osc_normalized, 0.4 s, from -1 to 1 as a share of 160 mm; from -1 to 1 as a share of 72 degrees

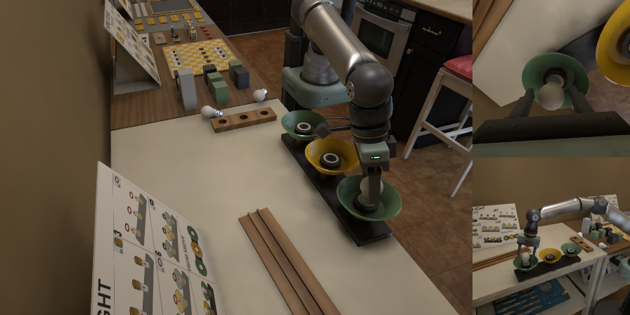R 703 -264 938, 26 10 -96, -87 46 -19, 64. Base. Camera 1055 -657 1424, -73 21 -65, 30 95 -3

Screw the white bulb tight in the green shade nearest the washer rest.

[-0.006, -0.001, 0.001, -0.112, 0.139, 0.356, -0.16, 0.000, 0.000, 0.000]
